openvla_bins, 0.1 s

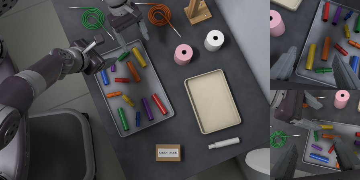R -94 -112 1207, 45 -21 87, 69 70 -18, 69. L 1 -158 1322, 34 72 61, -85 51 -13, 70. Base. Camera 1370, 0 -23 -97

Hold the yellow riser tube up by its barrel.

128 123 130 128 130 128 187 131 129 132 129 128 130 181 128 128 128
